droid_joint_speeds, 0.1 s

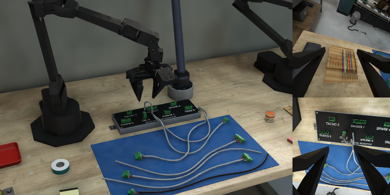R joints 70 -7 119 0 73 62, 156 -201 118, -2 -7 -100, -15 99 -7, 51. L joints -45 -56 153 55 61 123, 282 487 193, 81 -20 -55, -3 -95 31, 66. Camera 1178 -603 785, -80 31 -52, 36 93 1

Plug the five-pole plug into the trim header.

[-0.28, 0.25, -0.24, 0.06, 0.34, -0.84, 0.23, 0.00, 0.00, 0.00, 0.00, 0.00, 0.00, 0.00]
